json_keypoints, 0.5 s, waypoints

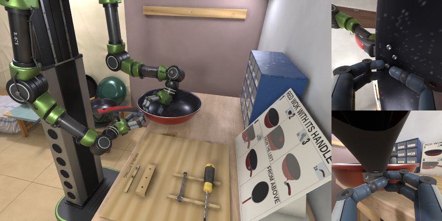R 327 16 940, 69 66 29, 67 -74 8, 0, tips 0 -7 130, 12 8 131, -12 2 128. L 337 19 951, -49 -78 -39, 27 29 -92, 8, tips 0 13 130, 12 -12 131, -12 -12 131. Base. Camera 699 -742 1439, -29 82 -49, 94 34 2
{"right": {"points": [244.2, -62.7, 905.1, 320.8, 23.6, 939.4, 334.2, 8.8, 941.1], "thumb": [0.0, -7.3, 129.7], "index": [11.5, 8.4, 131.2], "middle": [-11.5, 2.0, 128.0]}, "left": {"points": [395.5, 113.1, 997.8, 340.8, 23.5, 938.0, 333.2, 15.4, 963.6], "thumb": [0.0, 13.2, 129.7], "index": [11.5, -12.1, 131.0], "middle": [-11.5, -11.6, 130.6]}, "base": [0.0, 0.0, 0.000]}

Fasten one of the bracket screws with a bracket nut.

{"right": {"points": [244.4, -62.8, 906.4, 321.3, 23.8, 939.1, 334.7, 9.0, 940.8], "thumb": [0.0, -1.0, 125.2], "index": [11.5, -1.4, 125.4], "middle": [-11.5, 1.0, 127.2]}, "left": {"points": [394.6, 110.1, 999.8, 337.5, 25.1, 935.9, 336.5, 12.1, 959.9], "thumb": [0.0, 13.1, 129.8], "index": [11.5, -12.0, 131.1], "middle": [-11.5, -11.4, 130.0]}, "base": [0.0, -0.3, 0.000]}
